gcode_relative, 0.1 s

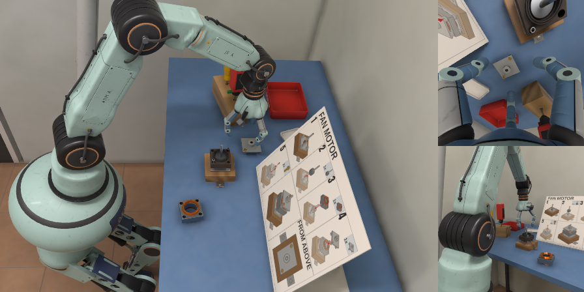R 396 202 100, 1 -1 -100, -69 72 -1, 86, tips 0 -50 147, 44 25 147, -44 26 147. Base. Camera 356 -683 998, -3 67 -74, 99 12 7

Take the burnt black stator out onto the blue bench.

G91 G1 X-8.4 Y-10.5 Z9.7 A0.2 B0.1 C-4.2 S86.5
